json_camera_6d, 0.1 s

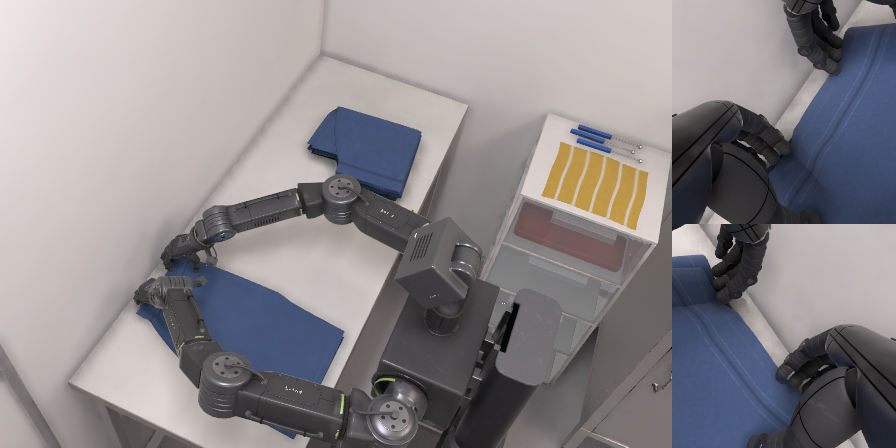R -385 110 1713, -9 63 77, -99 -10 -3, 50, tips 13 8 105, 18 70 105, 3 70 105, -11 72 102, -23 73 91. L -426 194 1642, -9 63 77, 72 57 -39, 49, tips 12 -9 104, 18 -71 105, 3 -70 105, -11 -71 103, -23 -73 92. Base. Camera 2268, 9 -63 -77
{"right": {"position": [-0.385, 0.110, 1.713], "rotation": [-0.060, 0.768, -0.637, -0.994, -0.104, -0.032], "gripper": 0.050, "thumb": [0.013, 0.008, 0.105], "index": [0.018, 0.070, 0.105], "middle": [0.003, 0.070, 0.105], "ring": [-0.011, 0.072, 0.102], "little": [-0.023, 0.073, 0.091]}, "left": {"position": [-0.426, 0.194, 1.642], "rotation": [0.687, -0.520, 0.507, 0.721, 0.574, -0.388], "gripper": 0.049, "thumb": [0.012, -0.009, 0.104], "index": [0.018, -0.071, 0.105], "middle": [0.003, -0.070, 0.105], "ring": [-0.011, -0.071, 0.103], "little": [-0.023, -0.073, 0.092]}, "base": [0.000, 0.000, 0.000]}

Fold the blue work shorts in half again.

{"right": {"position": [-0.385, 0.117, 1.721], "rotation": [-0.060, 0.768, -0.638, -0.994, -0.104, -0.032], "gripper": 0.050, "thumb": [0.013, 0.007, 0.105], "index": [0.018, 0.070, 0.105], "middle": [0.003, 0.071, 0.105], "ring": [-0.011, 0.072, 0.102], "little": [-0.023, 0.073, 0.091]}, "left": {"position": [-0.426, 0.200, 1.649], "rotation": [0.688, -0.520, 0.507, 0.721, 0.575, -0.388], "gripper": 0.050, "thumb": [0.012, -0.008, 0.104], "index": [0.017, -0.071, 0.105], "middle": [0.003, -0.070, 0.105], "ring": [-0.011, -0.071, 0.103], "little": [-0.023, -0.073, 0.092]}, "base": [0.000, 0.000, 0.000]}
